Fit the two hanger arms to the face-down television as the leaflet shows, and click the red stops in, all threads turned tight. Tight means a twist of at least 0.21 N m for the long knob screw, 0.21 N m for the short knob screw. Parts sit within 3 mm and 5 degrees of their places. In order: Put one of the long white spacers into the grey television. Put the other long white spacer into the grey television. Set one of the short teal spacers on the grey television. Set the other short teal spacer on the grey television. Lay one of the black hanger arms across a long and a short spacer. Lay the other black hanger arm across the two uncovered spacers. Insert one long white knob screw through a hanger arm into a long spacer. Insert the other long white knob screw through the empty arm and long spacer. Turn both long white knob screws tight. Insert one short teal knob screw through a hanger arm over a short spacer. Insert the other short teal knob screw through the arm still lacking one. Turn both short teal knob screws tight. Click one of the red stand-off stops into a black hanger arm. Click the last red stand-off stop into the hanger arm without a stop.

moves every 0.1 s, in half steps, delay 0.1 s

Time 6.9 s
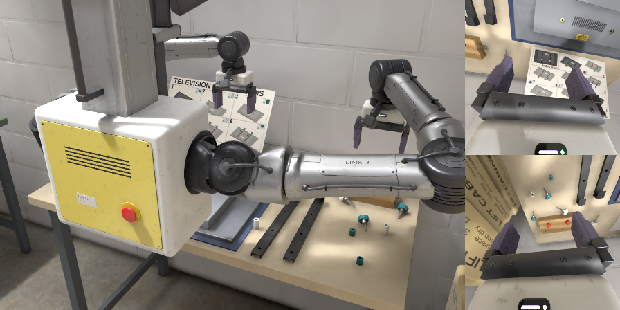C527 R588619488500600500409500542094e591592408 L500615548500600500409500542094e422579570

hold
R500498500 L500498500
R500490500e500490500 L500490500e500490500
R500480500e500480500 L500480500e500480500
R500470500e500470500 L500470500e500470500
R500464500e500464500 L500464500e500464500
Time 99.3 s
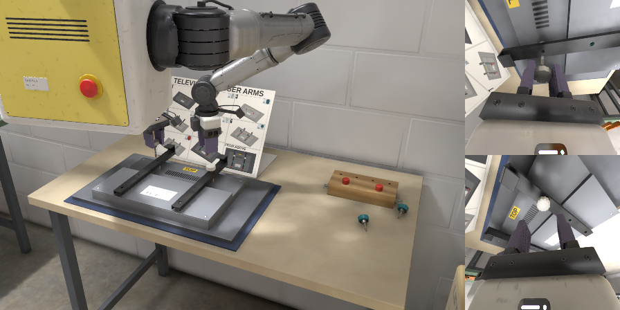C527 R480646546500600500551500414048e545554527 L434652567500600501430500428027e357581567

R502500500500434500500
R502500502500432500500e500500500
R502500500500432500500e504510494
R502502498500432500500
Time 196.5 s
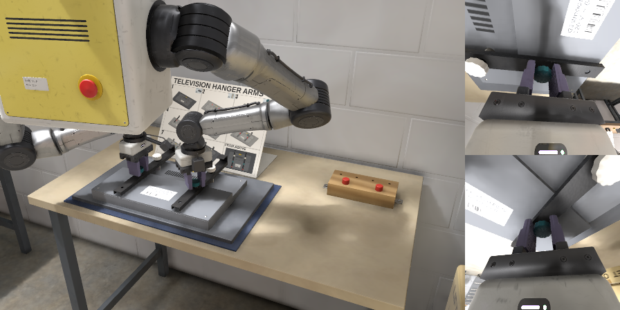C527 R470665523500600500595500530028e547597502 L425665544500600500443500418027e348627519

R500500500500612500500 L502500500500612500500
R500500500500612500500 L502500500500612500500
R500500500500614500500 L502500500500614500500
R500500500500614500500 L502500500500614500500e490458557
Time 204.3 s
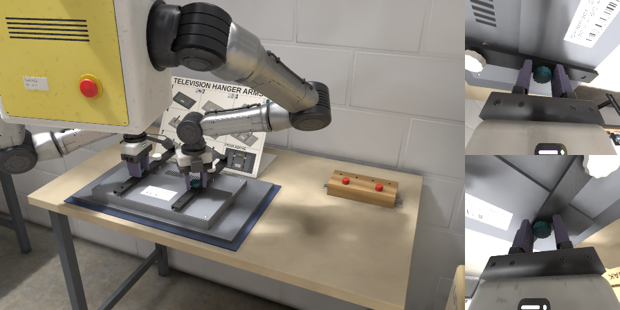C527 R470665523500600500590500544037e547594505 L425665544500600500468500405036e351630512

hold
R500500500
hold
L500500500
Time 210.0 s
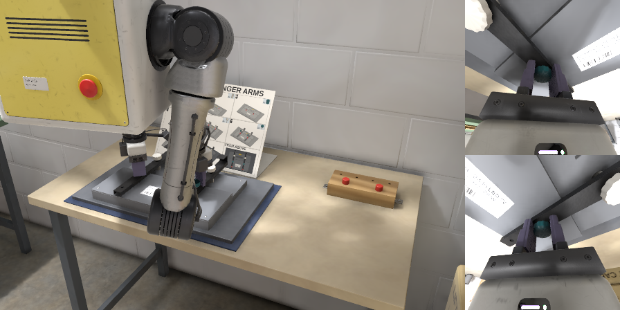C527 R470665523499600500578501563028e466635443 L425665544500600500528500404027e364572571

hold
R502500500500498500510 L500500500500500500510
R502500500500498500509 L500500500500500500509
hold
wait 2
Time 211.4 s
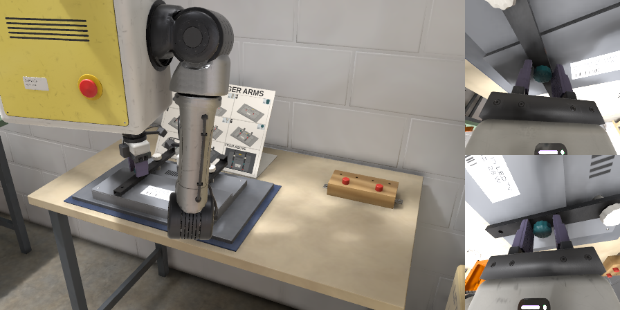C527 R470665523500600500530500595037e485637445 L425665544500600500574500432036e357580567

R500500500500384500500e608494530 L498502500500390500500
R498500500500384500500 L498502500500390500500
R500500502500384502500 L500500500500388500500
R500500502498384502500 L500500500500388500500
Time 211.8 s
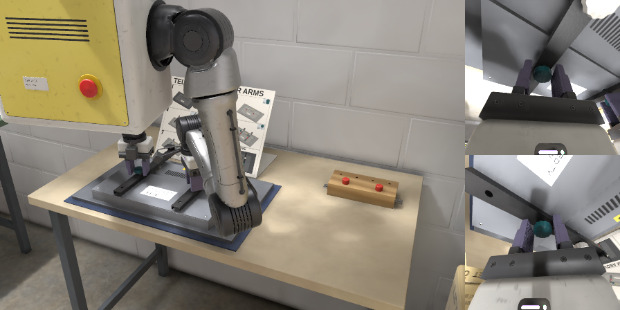C527 R470665523501600500444500583037e507635452 L425665544500600500599500510036e350589561

R500500500498384500500 L500500500500390500500
R500500500500384500500 L500500500500390500500e486536471
R500500500500384502500 L500500500500390500500
R500498500500384502500 L500500500500390500500
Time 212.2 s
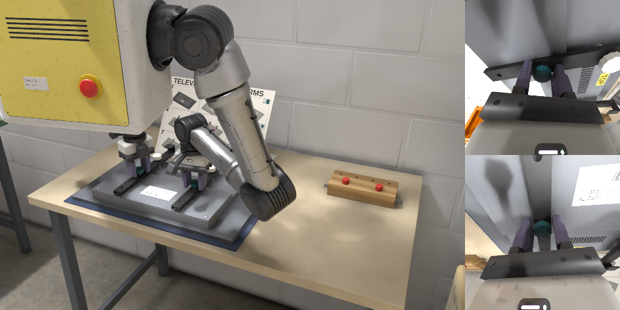C527 R470665523501600500400501510037e524629462 L425665544500600500559500581036e346598554

R500498500500384500500 L500502500500388500500
R500500500500384500500 L502502500500390500500
R500500502500384500500 L500500500500390500500
R500500502500384500500 L500500500500388500500e497534464
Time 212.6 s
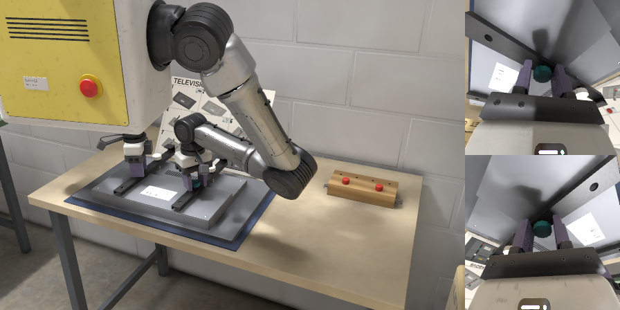C527 R470665523500600500430501429037e536621474 L425665544501600500478500598036e344607545

R500500500498392500500 L500500498500390500500
R500500500500404500500 L500500500500390500500
R500500500500434500500 L500500500500390500500
R500500500500472500500 L500500500500388500500
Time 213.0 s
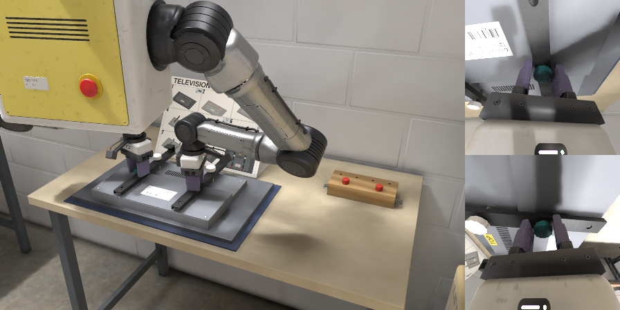C527 R470665523500600500493501400037e540615481 L425665544500600500418500558036e343613539

R500500500500494500500 L500500500500388500500e508536454
L500500498500390500500
L500500500500398500500
L500502500500410500500
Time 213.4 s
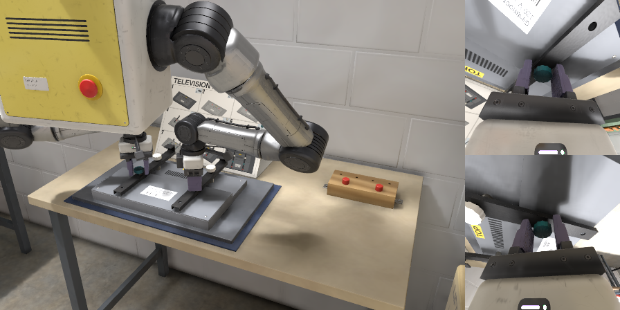C527 R470665523500600500506500400037e541614482 L425665544500600500405500467036e345623525

L500502500500436500500
hold
L500498500502496502500
hold
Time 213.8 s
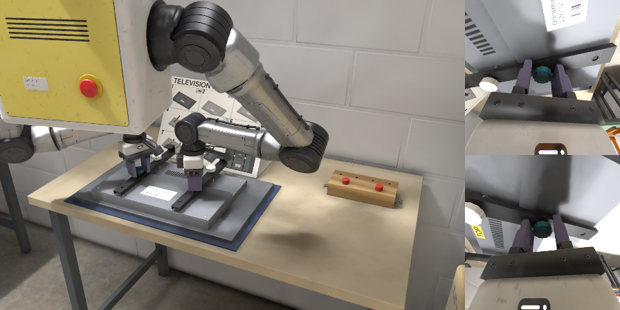C527 R470665523500600500506500400037e541614482 L425665544500600500424500435036e347626520

R500500500500500500464 L500500500500500500464
hold
hold
hold
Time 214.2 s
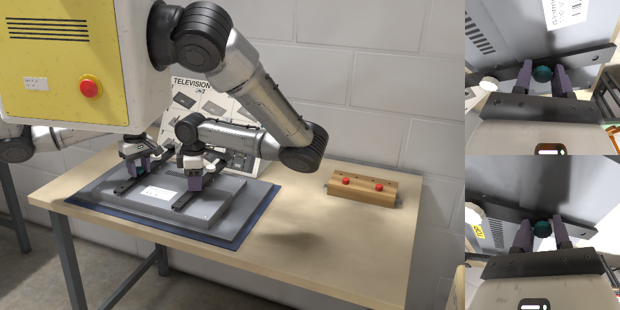C527 R470665523500600500506500400036e541614482 L425665544500600500424500435031e347626520

hold
hold
hold
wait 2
L500500500500512500500
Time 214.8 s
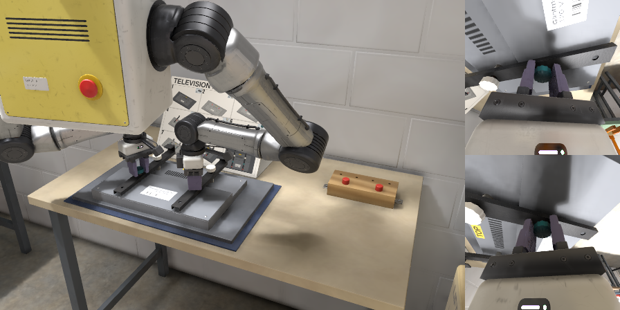C527 R470665523500600500506500400028e541614482 L425665544500600500424500435027e347626520

L500500500500530500500e492486521
L502500500500560500500
L502500500500590500500
L502500500500608500500
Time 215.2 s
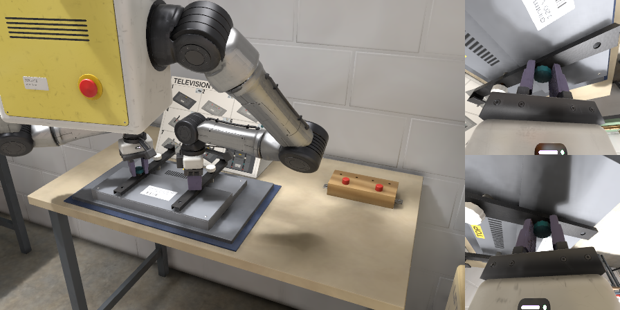C527 R470665523500600500506500400028e541614482 L425665544500600500404500473027e345621527

L502500500500612500500e490460557
L502500500500612500500
L502500500500612500500
L502500500500614500500
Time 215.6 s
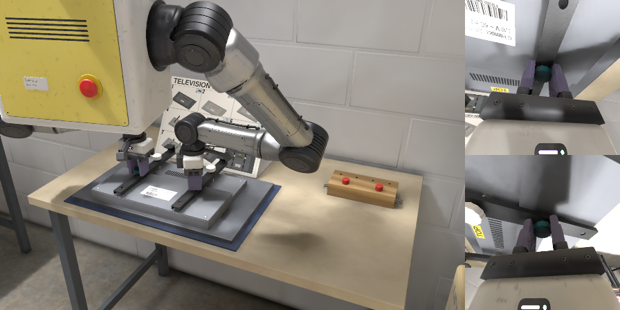C527 R470665523500600500506500400028e541614482 L425665544500600500411500546027e343615536

L502500500500614500500
R500500500500512500500 L502500500500612500500e507458545
R500500500500528500500 L502500500500612500500
R500500500500554500500 L502500500500612500500
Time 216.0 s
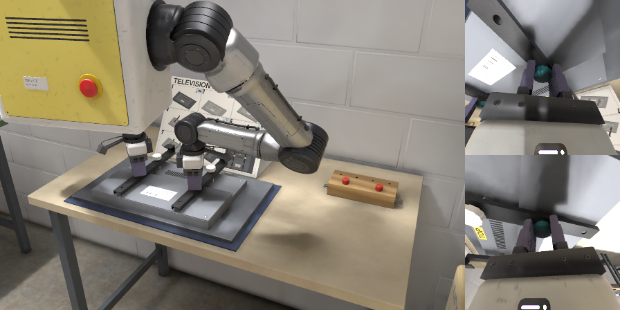C527 R470665523500600500496500400028e540615481 L425665544500600500488500599027e344604548

R500500502500584500500 L502500500500612500500
R500500502500598500500 L502500500500612500500
R500500502500602500500 L502500500500614500500
R500500502500604500500 L502500500500614500500e521456538
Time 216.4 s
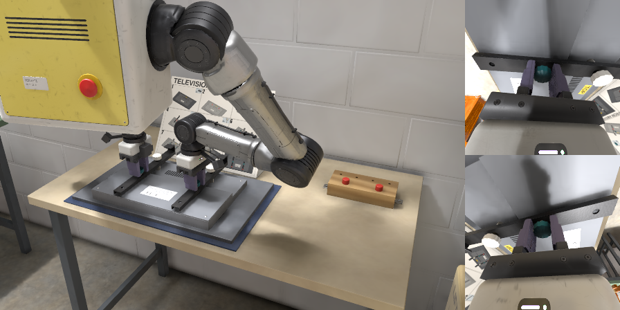C527 R470665523501600500433500426028e535622473 L425665544500600500567500574027e347596556

R500500502500604500500 L502500500500612500500
R500500502500606500500 L502500500500612500500
R500500502502604500500e455530458 L502500500500612500500
R500500502502590500500 L502500500500598500500
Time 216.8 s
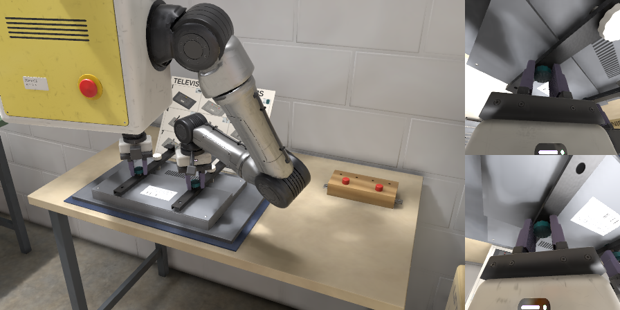C527 R470665523501600499400501496028e525629463 L425665544500600500600500498027e352586563

R500500502500572500500 L502500500500574500500
R500500500500560500500 L502500500500558500500
R500500500502558500500 L502500500500556500500
R500500500502556500500 L502500500500556500500
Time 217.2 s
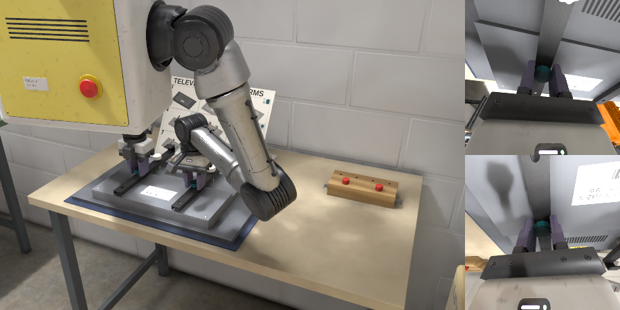C527 R470665523500600500410501543028e517632457 L425665544500600500587500451027e356581566

R500500500500556500500 L502500500500556500500
R500500500500556500500 L502500500500558500500
R500500500500558500500 L500500498500558500500
R500500500500558500500 L500500498500558500500e523472514
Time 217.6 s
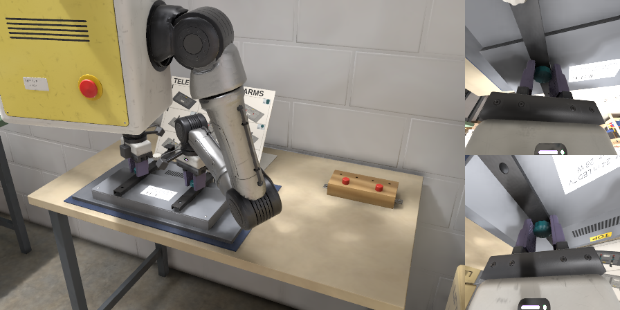C527 R470665523500600500435501576028e508635452 L425665544500600500560500420028e360577569

R500500500500556500500e459506481 L500500500500558500500
R500500500500556500500 L502500500500556500500
R500500500500558500500 L502500500500556500500
R498500500500544500500 L500500498500544500500
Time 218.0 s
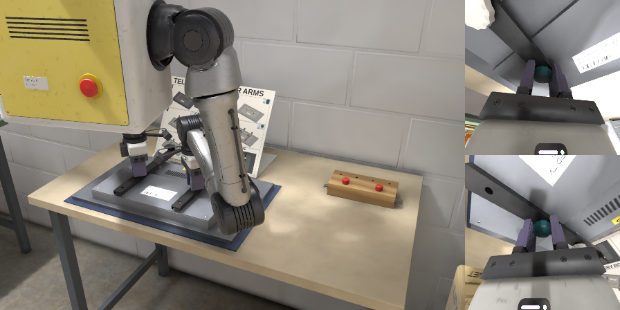C527 R470665523500600499471501596028e498636448 L425665544499600500522500403028e365571571

hold
R500500500502506500500 L500500500500506500500
hold
R500500500500502500515 L500500500500502500514
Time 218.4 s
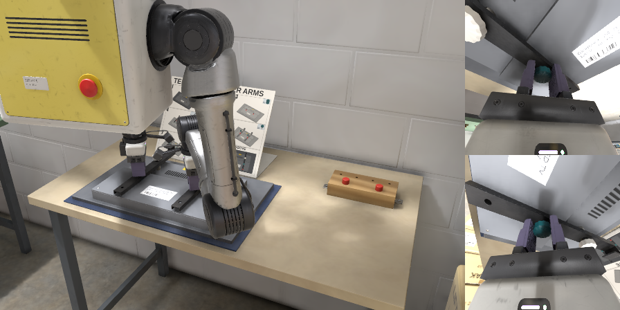C527 R470665523500600499479501598028e496637448 L425665544500600500514500401027e366570571

hold
hold
hold
hold
